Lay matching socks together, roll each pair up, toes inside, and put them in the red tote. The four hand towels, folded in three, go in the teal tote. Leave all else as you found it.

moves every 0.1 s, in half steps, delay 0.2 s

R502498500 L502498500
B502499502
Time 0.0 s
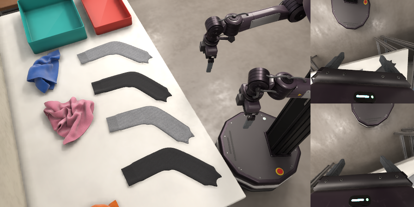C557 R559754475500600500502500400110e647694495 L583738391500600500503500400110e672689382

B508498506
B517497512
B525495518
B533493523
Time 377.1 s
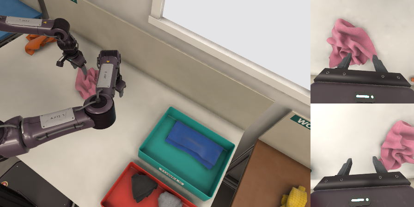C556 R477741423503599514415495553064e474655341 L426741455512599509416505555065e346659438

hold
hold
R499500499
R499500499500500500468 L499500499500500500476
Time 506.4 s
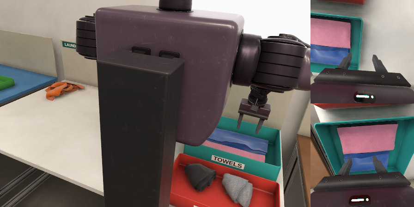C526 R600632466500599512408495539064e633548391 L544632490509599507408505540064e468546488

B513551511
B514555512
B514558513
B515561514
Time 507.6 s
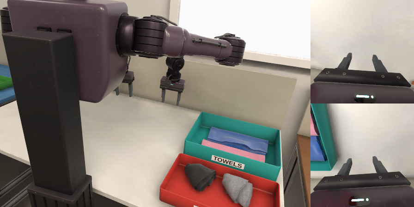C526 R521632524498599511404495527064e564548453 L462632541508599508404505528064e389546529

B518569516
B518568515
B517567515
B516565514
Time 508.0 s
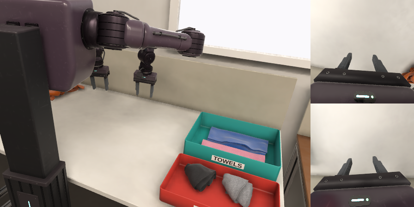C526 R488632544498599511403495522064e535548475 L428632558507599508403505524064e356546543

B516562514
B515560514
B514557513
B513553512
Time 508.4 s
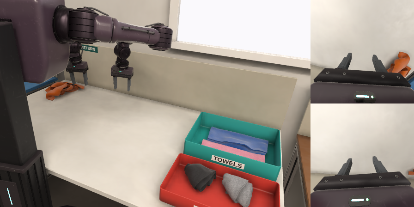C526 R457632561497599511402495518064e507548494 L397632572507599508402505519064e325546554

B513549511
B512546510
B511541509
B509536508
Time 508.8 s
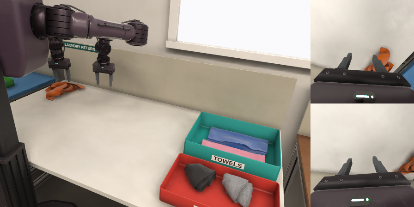C526 R431632573497599511401496515064e482548509 L370632583507599509401505516064e299546562

L500498497 B508531507
B507527506
B506522505
B504516504
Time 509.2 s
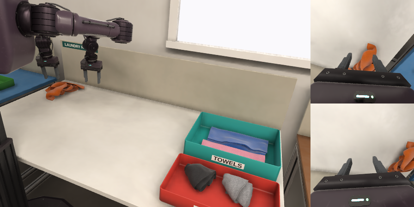C526 R414632581497599511401496512064e466548518 L353632589507599509401506513064e280546567

B503511502
hold
hold
hold
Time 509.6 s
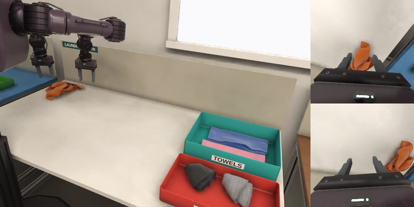C526 R406632584497599511401496511064e458548523 L345632592507599509401506512064e272546569

hold
hold
hold
hold
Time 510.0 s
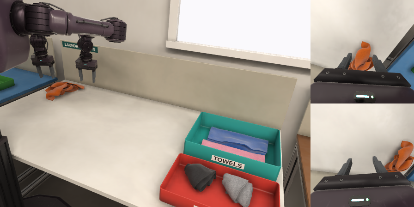C526 R408632584496599511401495511064e458548523 L346632591506599509401505512064e272546569

hold
hold
R499498498500498500468 L499498498500500500468
R496498508500494497500 L495498506500502500500
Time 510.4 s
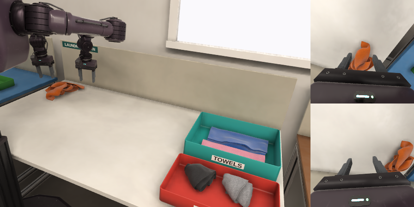C526 R407632584497599511401495511064e457548523 L346632592506599509401505512064e272546569

R491496519499486496500e482490530 L489498515500504500500
R486496532500478493500e472480544 L484498526500508503500
R484494543500472490500e464476553 L481496533500510503500
R484494543499468488500e459476553 L480496534500510503500
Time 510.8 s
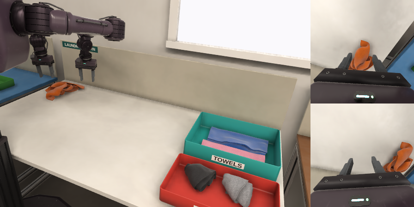C526 R406632587498599511400497504050e456547526 L345632594506599508401505515055e272546569

R486494542499468488500e455482551 L480498534500510503500
R484494543498468490500e453488548 L483496532498510504500
R483496542499468488500 L484496529498510504500
R483496542500468490500 L484498529500510503500
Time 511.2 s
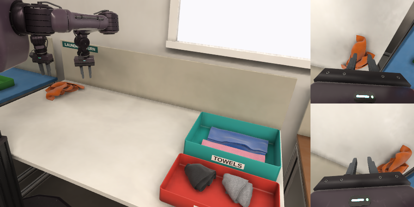C526 R403631597504599510402505480032e448542536 L341632602504600507403503523032e272544569

R483496542500468490500 L485498528500510503500
R480496541500468490500 L485496528500510503500
R479498539500468490500 L487498526498510501500
R480498541501468492500 L486498525498510501500
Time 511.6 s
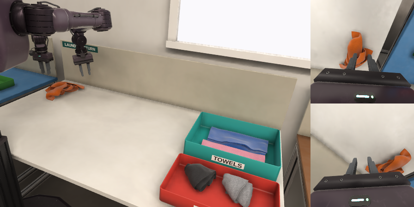C526 R399631607509599511411513456032e438540544 L338632609502600505405501530032e274543570

R480496541504468492500 L486498522498508501500e520488503
R477498541507468493500 L489498522498508501500e524480503
R476498539505468494500 L489498522498510501500e527484503
R477496541505468494500 L488498521498508501500e527490503
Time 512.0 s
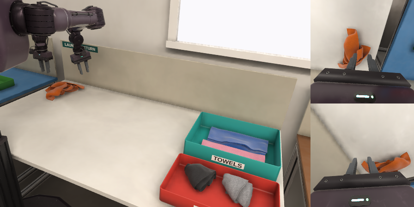C526 R395631617512598515426519436032e429539550 L335632615502600504407500537032e276541570

R476496539505468494500 L489500520498508501500e527492500
R475498537507468495500 L488500518498508501500
R473500538507468495500 L488500518498510501500
R473498538505468494500 L491498519498510501500
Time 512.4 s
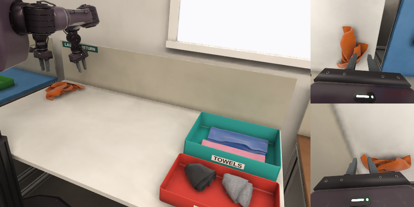C526 R389631626512597521445524420032e421538553 L333632620501600502410500543032e280537571

R474498536505468494500 L492498516498508501500
R478498528507474495500 L492498510498506501500
R485498518505482497500 L495500506500504500500
R492498506
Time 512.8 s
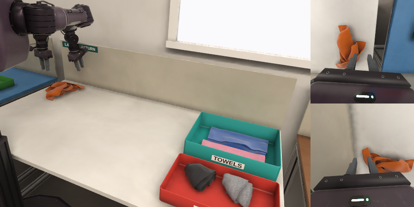C526 R384631635510596528466529411032e414538555 L331632625500600500413500549032e284537571

L498498497500502500500
R499498496500500500500
hold
R500498497
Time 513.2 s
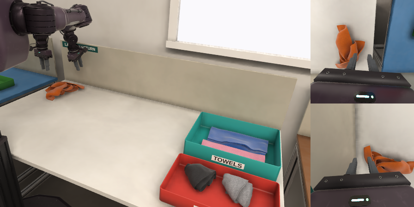C526 R382631637509595530472531409032e412538556 L330632626500600500414500551032e286537571

hold
L498498494
hold
L498498494
hold
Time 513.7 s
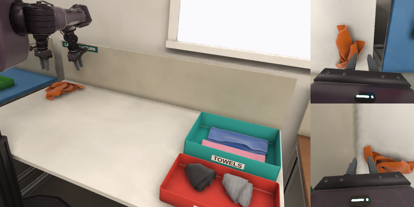C526 R382631637509595529472531409032e411538556 L330632626500600500414500551032e285537571

hold
L499500496
R499506496e491516501 L499508496e514508500
R499522496e491532501 L499522496e514522500
R502538496e491542501 L499534496e513538498
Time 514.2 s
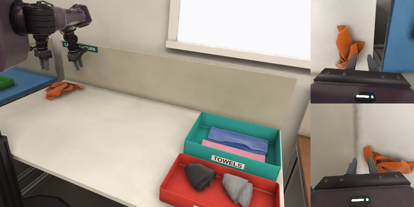C526 R382631637509595530472531409032e411538556 L330632626500600500414500551032e285537571

R500544497e487546502 L499544498e516548498
R499536498e487542502 L499538498e514542500
R500534497e490540502 L499536496e512542499
R501534494e491542501 L498534494e510542500
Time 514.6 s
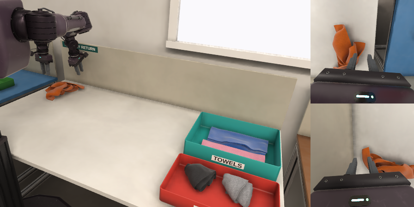C526 R382640637509595529472531409032e411546556 L330641626500600500414500551032e286544571

R499532496e491540501 L498532494e512540499
R500528497e490536502 L498528497e512536499
R500530497e490538502 L498532497e512538499
R499534496e490540502 L499534496e512540499
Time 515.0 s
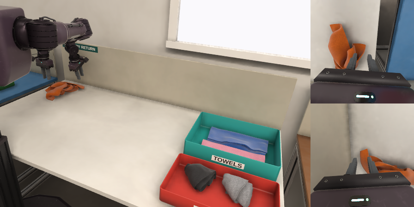C526 R382648637509595530472531409032e411555556 L330649625500600500414500551032e286553571

R499532496e490538502 L499532496e512538499
R500524497e491534501 L499524496e509532499
R500512497e494526502 L499512496e507526500
hold
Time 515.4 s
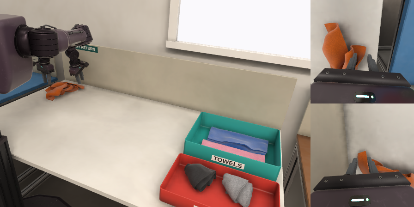C526 R382655637509595529472531409032e411561556 L330656626500600500414500551032e286559571

hold
hold
hold
R499508498500498500500 L498510497
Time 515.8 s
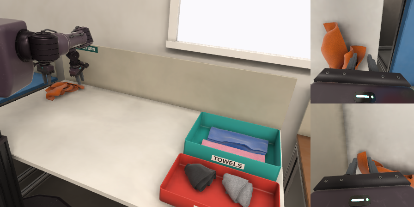C526 R382656637509595530472531409032e411563556 L330657626500600500414500551032e285562571

R497516500500496500500 L498520497
R497526502498494501500 L498530497
R498528504498492501500 L498534497501498502500
R500526503497490500500 L498530497
